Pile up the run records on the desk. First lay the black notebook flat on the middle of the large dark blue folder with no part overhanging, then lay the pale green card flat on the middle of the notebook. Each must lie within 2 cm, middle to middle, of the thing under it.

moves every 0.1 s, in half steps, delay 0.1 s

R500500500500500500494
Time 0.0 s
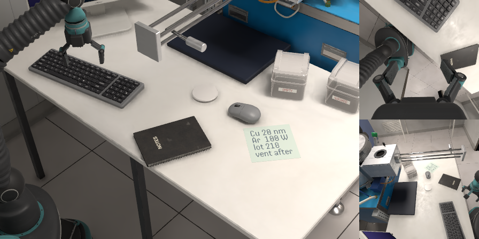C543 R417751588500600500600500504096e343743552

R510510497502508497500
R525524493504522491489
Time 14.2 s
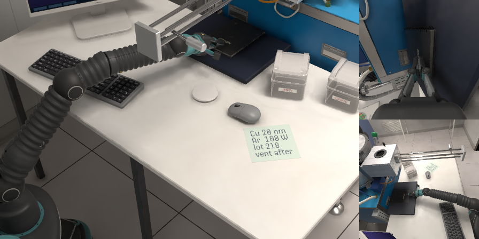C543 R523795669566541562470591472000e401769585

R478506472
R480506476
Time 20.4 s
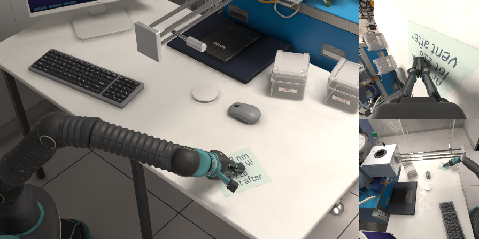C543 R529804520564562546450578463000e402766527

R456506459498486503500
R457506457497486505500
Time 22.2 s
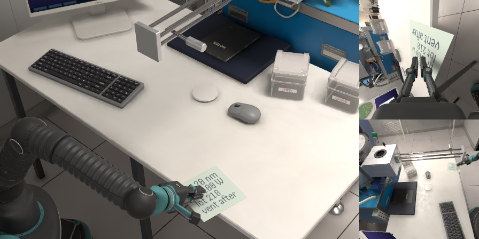C543 R499798495565550558463587467019e384758518

R457506474520518475500
R463514479521514473510
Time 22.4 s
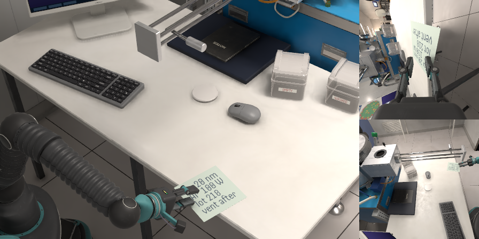C543 R494799492573539556469592476029e379755519

R470522484521510471500
R478530487521506471510
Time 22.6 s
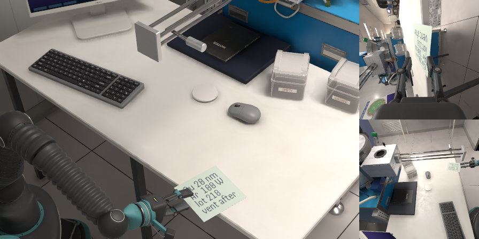C543 R490801490579526556479597485038e377755518

R487530491519504474500
R493528495516502477500
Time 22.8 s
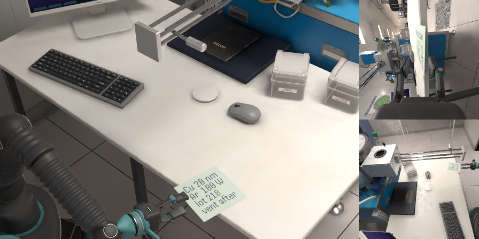C543 R489804489582514556488599492046e377756516

R497518498508500486500
R498508499503500495500
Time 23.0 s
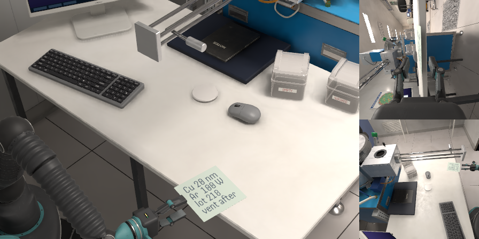C543 R488806488582507556494600496046e379757515

hold
hold
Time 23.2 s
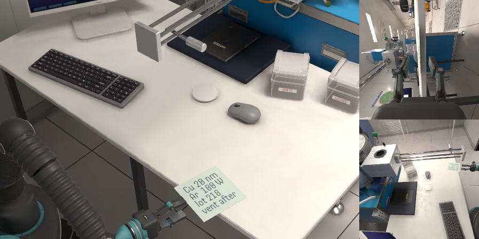C543 R488806488582507556494600496046e379757514

R515498510500500500495
R530496519500500500492
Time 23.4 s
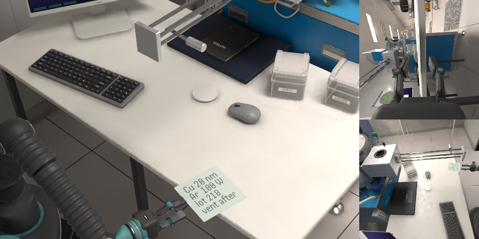C543 R489806489582507556494600496046e379757515

R534496524
R529496521
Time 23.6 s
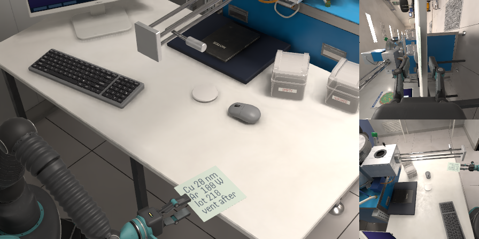C543 R493806492582507556494600496041e381758516

R518494513500500500474
R507494505
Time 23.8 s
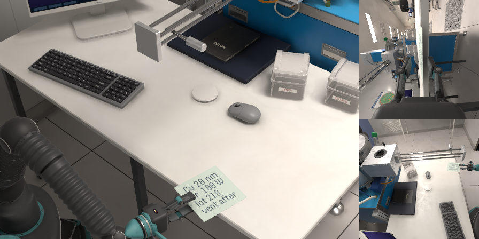C543 R496805493582507557494600496030e382758516

R500494500
hold
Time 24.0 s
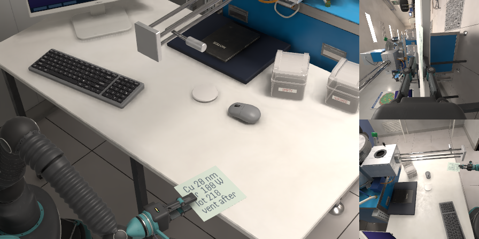C543 R496805493582507556494600496015e382758516

hold
R500500500500500500485
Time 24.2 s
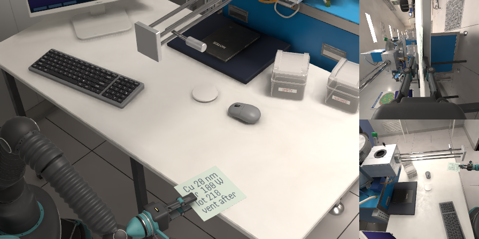C543 R496805493582507556494600496013e382758516

hold
hold
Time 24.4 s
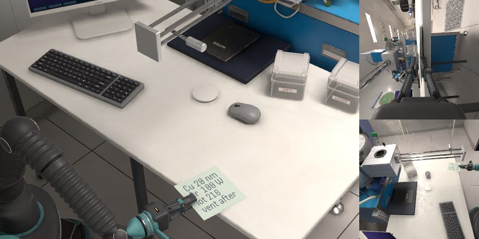C543 R496805493582507556494600496000e382758516

hold
hold
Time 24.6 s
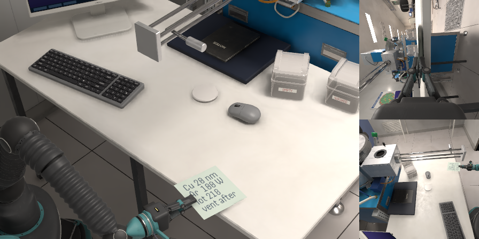C543 R496805493582507556494600496000e382758516

hold
R505470513498502503500
R512440531497506505500
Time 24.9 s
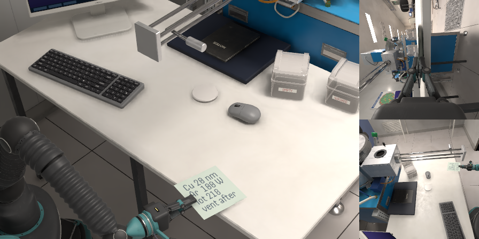C543 R496804493582507556494600496000e381757517

R511430557
R506444581498502503500
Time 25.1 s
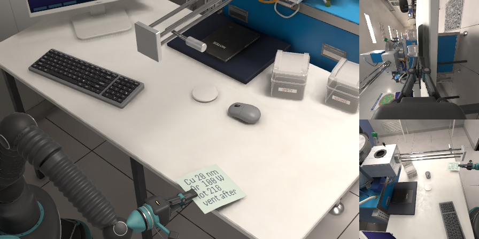C543 R497795500583510554492600495000e378754523

R499456598499498502500
R496466605
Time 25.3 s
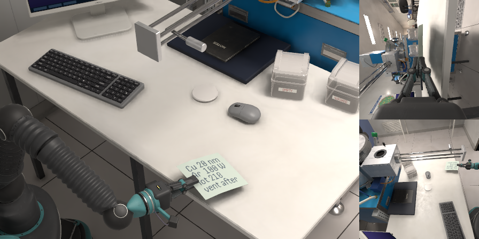C543 R497791507583510554491599494000e374751529

R495474607500496500500
R495474610500494500500
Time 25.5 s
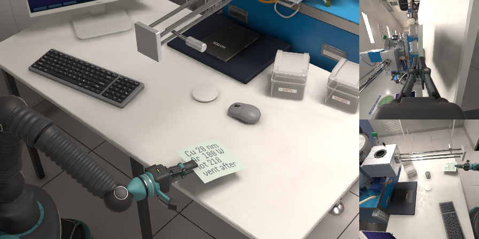C543 R497788518583510555491599494000e370748534

R495474610
R497474611499494502500
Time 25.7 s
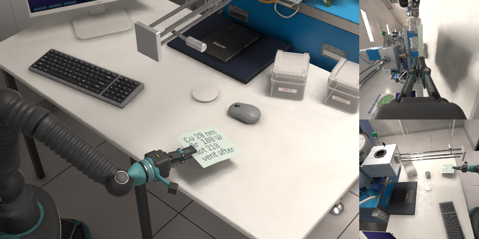C543 R496785530582511557491599494000e366747539

R500478610
R504480611499494502500
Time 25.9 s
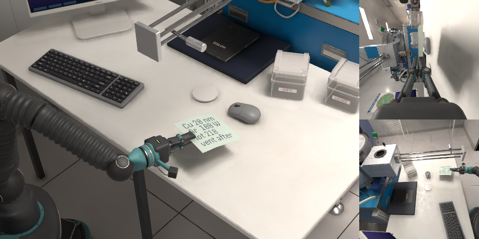C543 R496783542581511558491599493000e363746543

R507482611499494502500
R510484610499494502500
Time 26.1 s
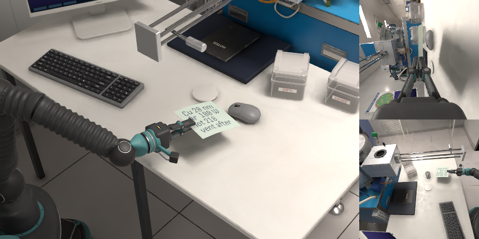C543 R496781554580512559490599493000e361745545

R514488611499496502500
R517490610498496503500
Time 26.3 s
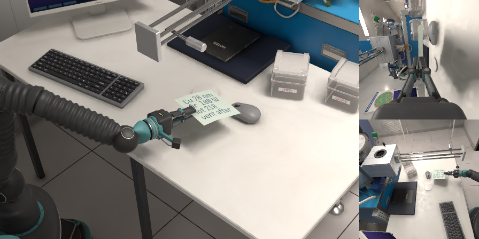C543 R498779566578513561490599492000e361745548

R520492610498494503500
R523494609498494503500
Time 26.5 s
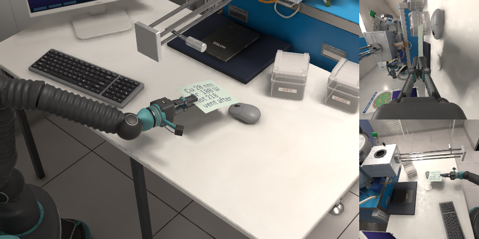C543 R500778580577515562488599491000e362745550

R525496609498494503500
R527496607498494503500
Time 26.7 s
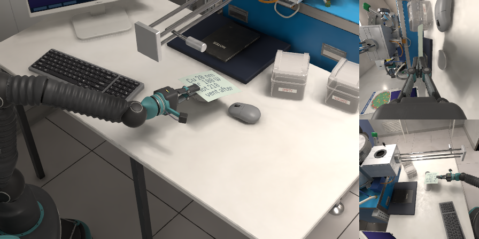C543 R502778589576516563488599490000e365746552

R529498607496496502500
R528498609498496503500
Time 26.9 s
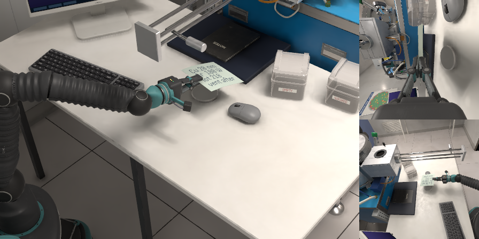C543 R505777603574518564486598488000e368747554

R528498609498494503500
R528498609498494503500
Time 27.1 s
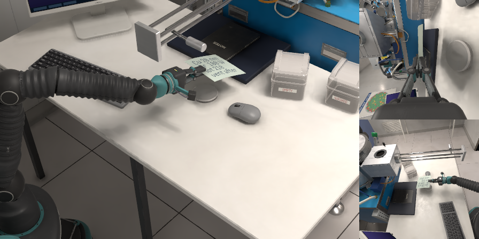C543 R508777615573520566485598487000e372748558

R530498610498494503500
R528498609496496502500
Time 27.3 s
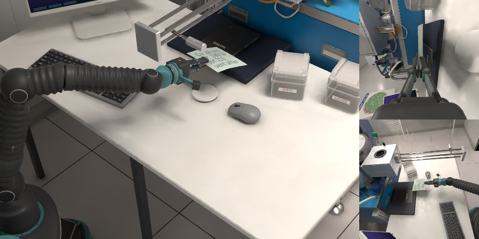C543 R511777627571521567484598485000e377750562

R529498607496496502500
R529498607498494503500
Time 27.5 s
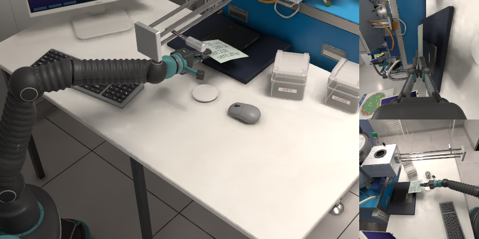C543 R513777636570523567484597484000e382753566

R531498608498494503500
R531500608498496503500
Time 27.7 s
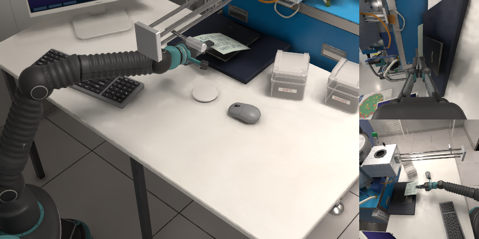C543 R516776650568525569482597482000e388757572

R530506600498496503500
R531518588499496502500
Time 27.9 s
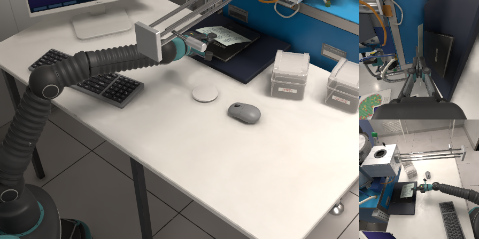C543 R519777661567527569481596481000e394761578

R528530564
R521538540500498500500
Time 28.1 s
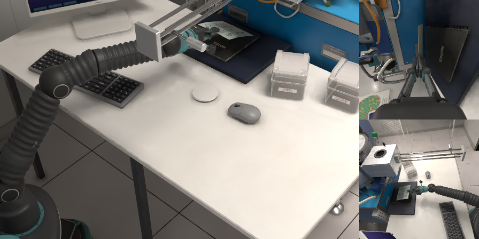C543 R522780669566527570481596480000e398766582

R513526516
hold
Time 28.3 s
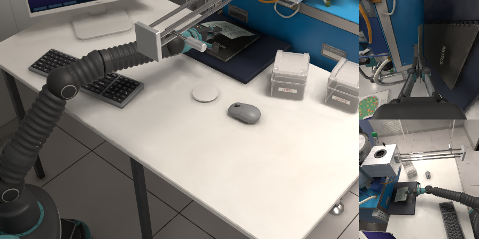C543 R523783671566527570481596480000e400768584

hold
hold
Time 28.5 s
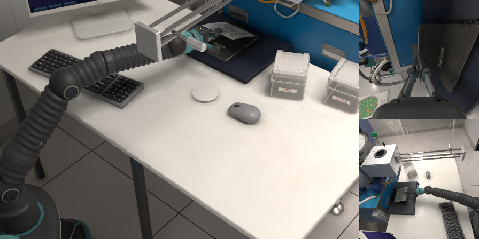C543 R523783671566527570481596480000e400768584

hold
R502506497
R503510495500500500514
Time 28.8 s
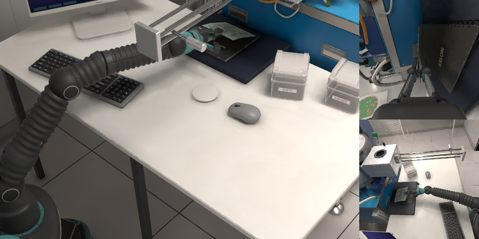C543 R523783671566527570481596480000e401768584

R503508495
hold
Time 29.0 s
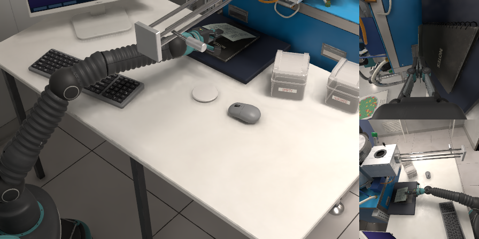C543 R524785670566527570481596480000e401768584

hold
hold
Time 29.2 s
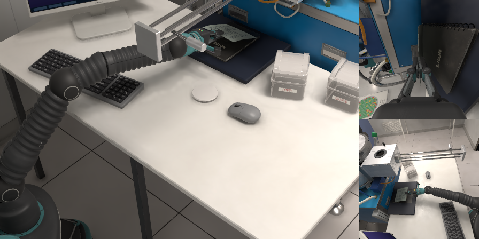C543 R524785670566527570481596480007e401768583

hold
R498500499497500500504
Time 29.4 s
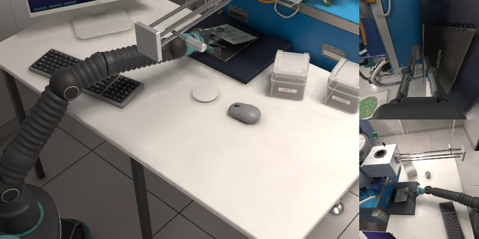C543 R524785670566527570481596480020e401768583

R497506498491500509500
R494514498484500516505
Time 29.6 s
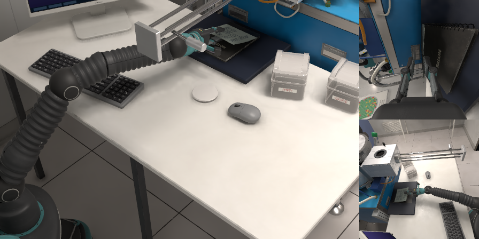C543 R524785670565531570479595478024e401769584

R493520495479500519500
R493522493477500523503
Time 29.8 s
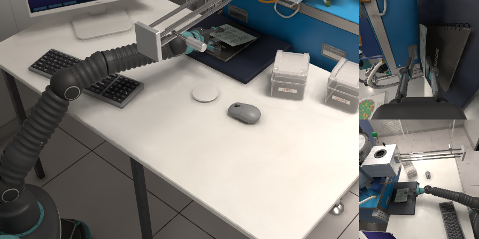C543 R523787670563538568474593472029e402770585

R493520490478500521500
R491518489483502517500
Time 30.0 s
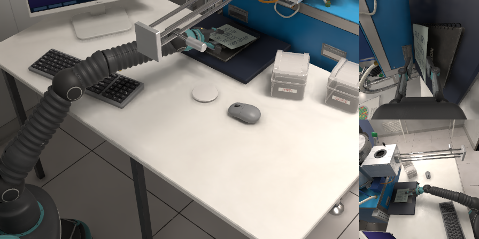C543 R522789669560548564467588465032e404772586

R486508485490502510500
R484504484
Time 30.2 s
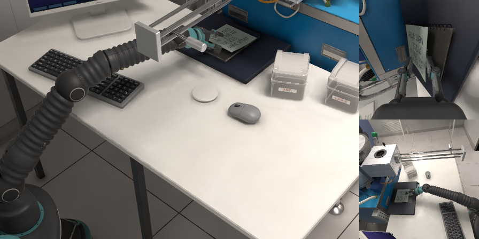C543 R521791667557555561462583460032e404772586

R483498483
R483498483
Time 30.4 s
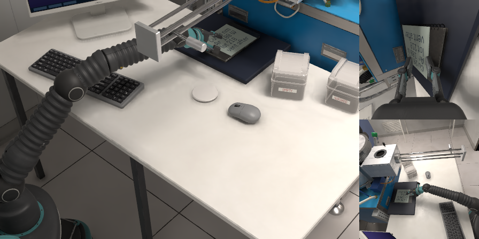C543 R519791665557556560462583460032e402770584

R489500487
hold
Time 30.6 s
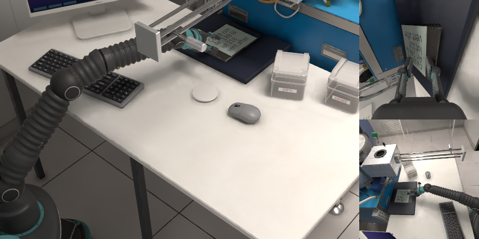C543 R518791664557555560462583460032e400768583

hold
hold
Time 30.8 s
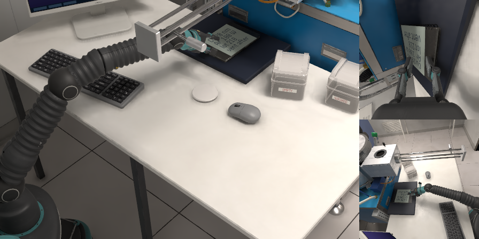C543 R518791664557556560462583460032e400768583

R487482488
R473466473500500500514
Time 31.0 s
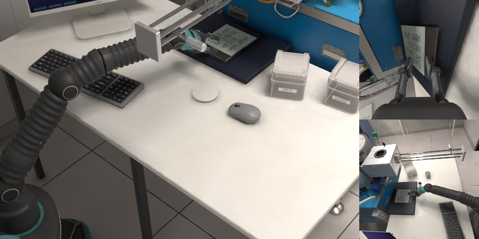C543 R516789662557556560462583460032e399767582

R460454459
R456460454499498502536
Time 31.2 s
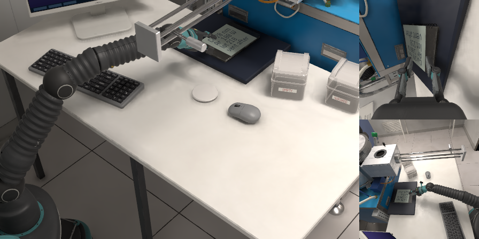C543 R513785659557555560462583460032e395763579

R447460447
R445462443500500500540
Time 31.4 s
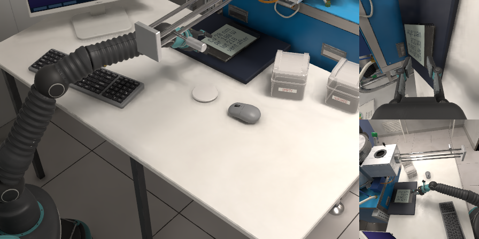C543 R506780652557556561462583459063e389758575

R445464443500500500533
R451470448499500502524
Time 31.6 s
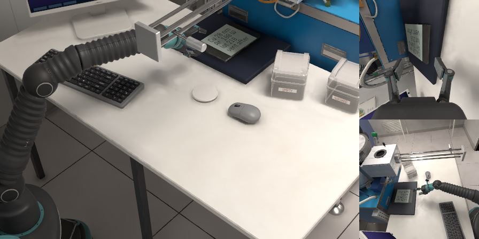C543 R502777647557555561462583460086e382753571

R459476458
R470482469
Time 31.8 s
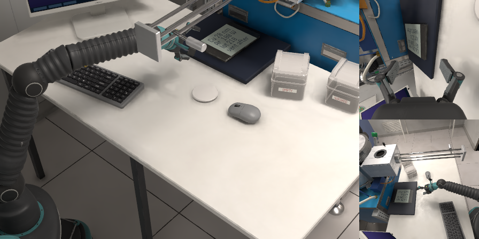C543 R498775642557556561462583460096e377751567

R484490484
hold
